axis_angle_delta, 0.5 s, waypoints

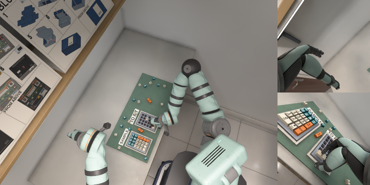R 343 -224 906, -16 2 -99, 99 1 -16, 19, tips 12 18 104, 13 61 105, 5 37 62. L 568 70 1301, 0 0 -100, -100 0 0, 81, tips 13 10 103, 18 -89 104, 3 -90 105. Base. Camera 262 160 2113, 20 -41 -89, -92 -40 -3

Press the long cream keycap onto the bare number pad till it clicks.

right position: -0.2 -0.6 0.1; rotation: -0.69 0.65 -0.32 0.7; gripper: 1.9; thumb: 0.0 -0.1 0.0; index: 0.0 0.0 0.0; middle: 0.1 0.0 0.0
left position: 0.0 0.0 0.0; rotation: -0.72 0.69 -0.03 0.3
base: 0.0 0.0 0.0
